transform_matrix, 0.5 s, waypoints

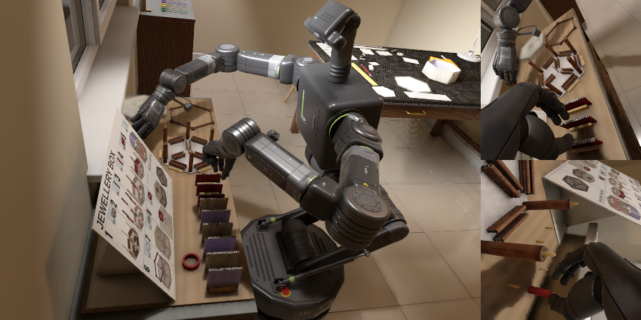R 673 -95 78, 70 0 -72, 0 100 0, 19, tips 15 30 124, 24 64 125, 6 64 125, -10 40 66, -21 39 60. L 419 174 137, 0 0 -100, -26 97 0, 20, tips 15 -29 124, 23 -64 125, 6 -64 125, -10 -40 66, -22 -40 60. Base. Camera 585 923 775, -22 -76 -61, -98 17 14
right matrix: -0.719 0.001 0.696 0.673 0.004 1.000 0.002 -0.095 -0.696 0.004 -0.718 0.078; gripper: 0.019; thumb: 0.015 0.030 0.124; index: 0.024 0.064 0.125; middle: 0.006 0.064 0.125; ring: -0.010 0.040 0.066; little: -0.021 0.039 0.060
left matrix: -0.965 -0.262 0.001 0.419 -0.262 0.965 -0.001 0.174 -0.001 -0.001 -1.000 0.137; gripper: 0.020; thumb: 0.015 -0.029 0.124; index: 0.023 -0.064 0.125; middle: 0.006 -0.064 0.125; ring: -0.010 -0.040 0.066; little: -0.022 -0.040 0.060
base: 0.000 0.000 0.000

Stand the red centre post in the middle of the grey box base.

right matrix: -0.722 0.001 0.692 0.706 0.004 1.000 0.002 -0.095 -0.692 0.004 -0.722 0.049; middle: 0.006 0.065 0.125; ring: -0.010 0.040 0.067
left matrix: -0.965 -0.262 0.001 0.419 -0.262 0.965 -0.001 0.173 0.000 -0.001 -1.000 0.137; gripper: 0.019; ring: -0.010 -0.040 0.065; little: -0.021 -0.040 0.059
base: 0.000 -0.001 0.000
